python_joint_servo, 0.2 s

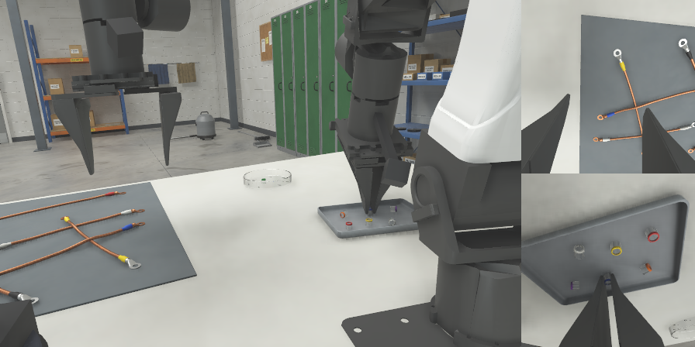R joints -8 -14 142 32 91 1, 288 -332 866, 34 -6 -94, 16 99 0, 7. L joints 52 34 62 84 89 57, 270 -35 964, -2 -1 -100, -8 100 -1, 75. Camera -141 -97 1042, 95 -19 -26, -21 -98 -6
right.servo_j([-0.138, -0.249, 2.470, 0.566, 1.582, 0.022])
right.gripper.move(0.007)
left.servo_j([0.911, 0.597, 1.079, 1.470, 1.554, 0.989])
left.gripper.move(0.075)

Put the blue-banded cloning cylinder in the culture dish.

right.servo_j([-0.138, -0.248, 2.465, 0.569, 1.582, 0.022])
right.gripper.move(0.000)
